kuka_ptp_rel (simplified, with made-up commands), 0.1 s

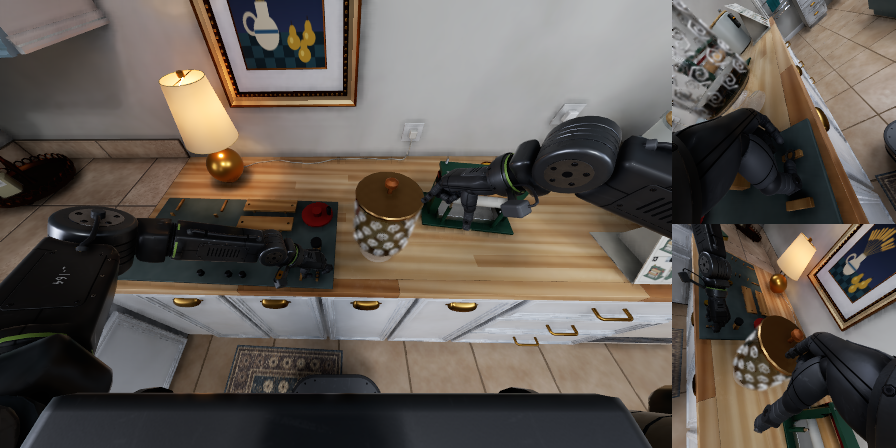R joints 94 78 -85 131 86 -60 15, 426 -240 316, 0 1 -100, 76 65 1, 58, tips 13 -10 103, 13 85 105, 5 36 62, -9 34 55, -18 33 50. L joints 73 37 -118 98 77 -18 -12, 428 40 22, 0 0 -100, -24 97 0, 16, tips 14 -20 90, 14 -59 91, 5 -37 63, -9 -34 56, -17 -33 50. Torso joints 909. Base. Head 0 52. Camera 129 -30 660, 61 2 -79, 0 -100 -2

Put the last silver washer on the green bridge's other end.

R: GRIP(58.5)
L: PTP_REL {A1 -0.18, A2 -0.20, A3 0.02, A4 -0.27, A5 -0.01, A6 0.09, A7 -0.03}
L: GRIP(15.8)
